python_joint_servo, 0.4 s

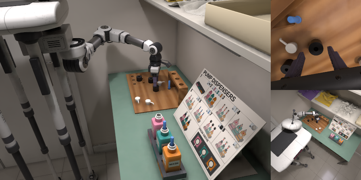R joints -67 98 98 113 86 80 -21, 687 92 70, 0 0 -100, -40 -92 0, 57. Torso joints 678. Base. Camera 406 -1012 703, 11 85 -52, 98 -17 -6
arm.servo_j([-1.176, 1.709, 1.703, 1.971, 1.493, 1.396, -0.372])
arm.gripper.move(0.057)
torso.move(0.678)
base.move(0.000, 0.000, 0.000)

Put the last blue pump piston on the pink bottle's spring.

arm.servo_j([-1.175, 1.694, 1.727, 1.975, 1.518, 1.377, -0.381])
